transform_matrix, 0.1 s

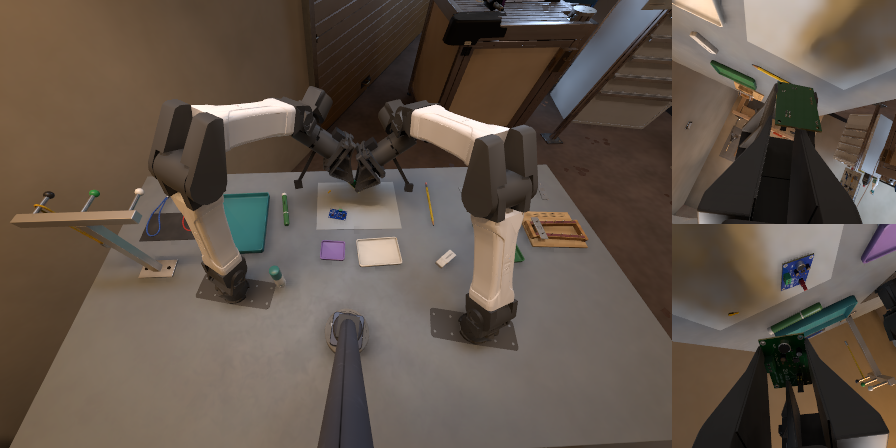R 390 19 92, -26 74 -62, -96 -14 24, 34. L 385 48 123, 2 -81 -58, 94 21 -26, 20. Camera -91 11 631, 53 8 -84, 15 -99 0
right matrix: -0.091 -0.960 -0.265 0.390 -0.658 -0.141 0.740 0.019 -0.748 0.242 -0.618 0.092; gripper: 0.034
left matrix: -0.329 0.944 0.023 0.385 0.543 0.209 -0.814 0.048 -0.773 -0.255 -0.581 0.123; gripper: 0.020

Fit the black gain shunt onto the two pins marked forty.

right matrix: -0.091 -0.960 -0.265 0.390 -0.657 -0.142 0.740 0.019 -0.748 0.242 -0.618 0.092; gripper: 0.024
left matrix: -0.335 0.942 0.021 0.386 0.547 0.213 -0.810 0.052 -0.767 -0.260 -0.586 0.128
